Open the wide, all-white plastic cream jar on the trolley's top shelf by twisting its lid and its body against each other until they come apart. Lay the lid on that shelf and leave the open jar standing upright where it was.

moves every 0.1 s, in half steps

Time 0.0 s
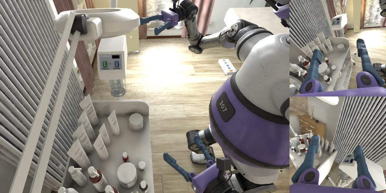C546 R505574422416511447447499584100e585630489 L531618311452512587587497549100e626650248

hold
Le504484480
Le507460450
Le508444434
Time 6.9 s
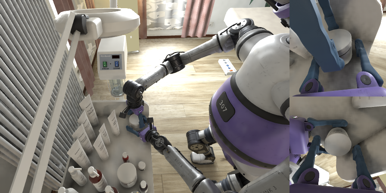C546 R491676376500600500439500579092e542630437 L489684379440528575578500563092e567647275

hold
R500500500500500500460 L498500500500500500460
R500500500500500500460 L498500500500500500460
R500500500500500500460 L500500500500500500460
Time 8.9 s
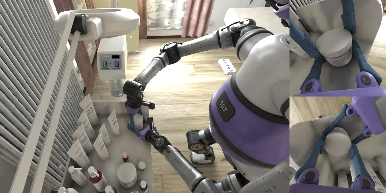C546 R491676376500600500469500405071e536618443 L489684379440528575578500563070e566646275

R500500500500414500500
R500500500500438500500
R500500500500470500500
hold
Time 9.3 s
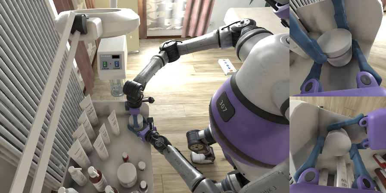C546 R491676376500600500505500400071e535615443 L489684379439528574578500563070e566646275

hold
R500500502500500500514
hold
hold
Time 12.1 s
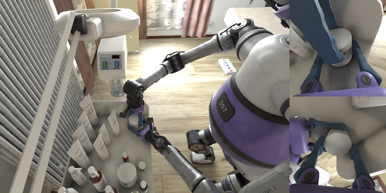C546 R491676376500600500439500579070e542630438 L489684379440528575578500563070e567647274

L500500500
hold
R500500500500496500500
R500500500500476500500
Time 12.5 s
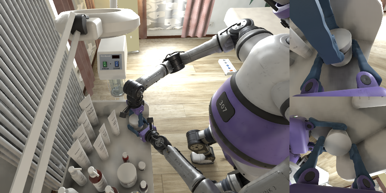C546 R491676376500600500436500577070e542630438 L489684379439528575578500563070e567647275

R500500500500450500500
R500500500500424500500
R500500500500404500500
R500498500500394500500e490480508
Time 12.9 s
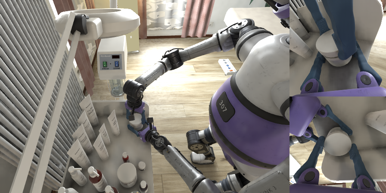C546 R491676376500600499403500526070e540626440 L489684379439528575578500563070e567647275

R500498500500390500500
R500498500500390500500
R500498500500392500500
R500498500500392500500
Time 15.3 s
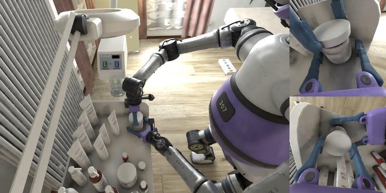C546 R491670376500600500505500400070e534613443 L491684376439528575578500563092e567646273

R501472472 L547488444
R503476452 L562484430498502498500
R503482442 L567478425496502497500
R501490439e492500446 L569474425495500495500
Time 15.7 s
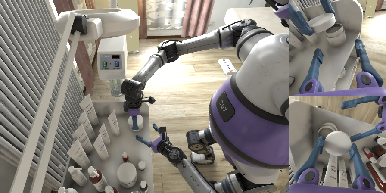C546 R491666365501600500505500400070e532611436 L505680361440531574578500563092e574642255

R500506443500500502500e498508447 L572474428493500493500
R502522445 L572472432491500492500
R503534450 L564472441491502494500
R503540454 L554476449493502495500
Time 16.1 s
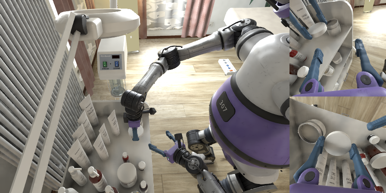C546 R492671354500600500505500400070e532613424 L520674347442538572578500563092e580631238

R501548464500498502500 L544482461
R501552474 L533486474496500497500
R501550486 L519492485
R499544494
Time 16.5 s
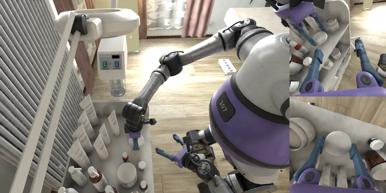C546 R492682349500600500505500400070e534616417 L526671342443541571578500563092e585625231

R500536498
R502528500
R500520502
R500514502
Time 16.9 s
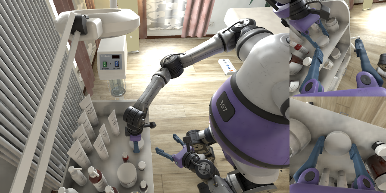C546 R492687349499600500505500400070e535619415 L526671342443541571578500563092e585625231

R500508500
hold
hold
R500502498500500500518
hold
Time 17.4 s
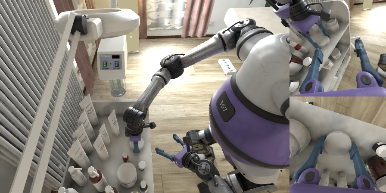C546 R492688349500600500506500400070e535619415 L526671342443541571578500563092e585625231

hold
hold
R500488500
R500464500
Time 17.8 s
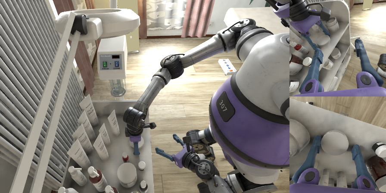C546 R492687349500600500506500400088e535619415 L526671342443541571578500563092e585625231

R499438504500502502500
R502418511497504504500
R507410518494508509500e488480555
R509412528489516516500e494488574
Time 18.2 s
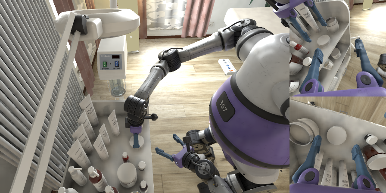C546 R493671351495600498502498400088e532614423 L526671342443541571578500563092e585625231

R511418537484520521500e500490586
R514420543483520523500e506488589 L500498500
R517426550483520523500e512492586
R518432556483522523500
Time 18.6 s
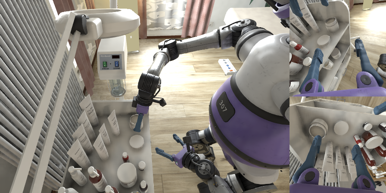C546 R496653360477596487489484402088e533612443 L526671342443541571578500563092e585625231

R520442559484520521500
R518454554486518518500
R516466546489514514500
R512476535492510511500
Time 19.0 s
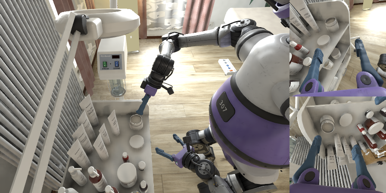C546 R500642372461590481479471407088e539611459 L526671342443541571578500563092e585625231

R508486522495506507500
R502494509
hold
hold
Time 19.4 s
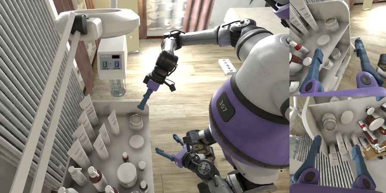C546 R501640375457588480478468408088e540610462 L526671342443541571578500563092e585625231

hold
hold
hold
hold
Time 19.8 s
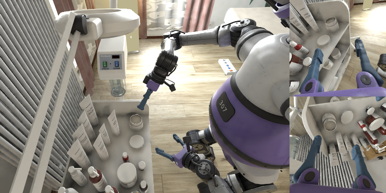C546 R501640375458588480478468408088e540610462 L526671342443541571578500563092e585625231

hold
hold
hold
hold
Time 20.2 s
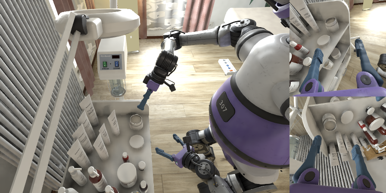C546 R501640375458588480478468408088e540610462 L526671342443541571578500563092e585625231

done
